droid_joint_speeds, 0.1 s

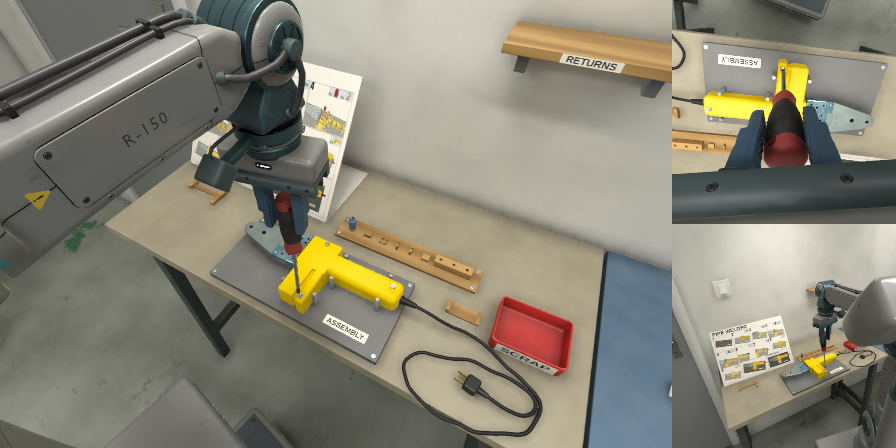R joints 19 -10 26 96 4 94 -16, 378 75 227, 0 0 -100, -39 92 0, 32. Torso joints 254. Camera 192 -193 567, 49 46 -74, 67 -74 -3

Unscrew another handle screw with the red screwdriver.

[0.24, -0.02, 0.16, 0.01, 0.03, -0.01, 2.18, 0.79, 0.000]
